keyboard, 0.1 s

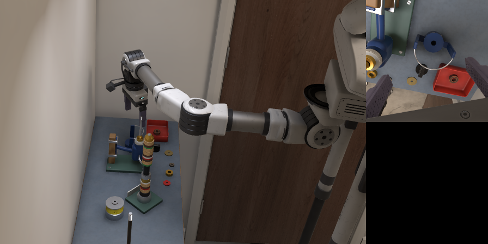R -65 1033 1527, 6 100 3, -50 1 86, 108. Camera 1189, 6 56 82, 99 -10 0

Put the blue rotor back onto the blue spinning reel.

> a2 f15 w5 k1 e8 j1
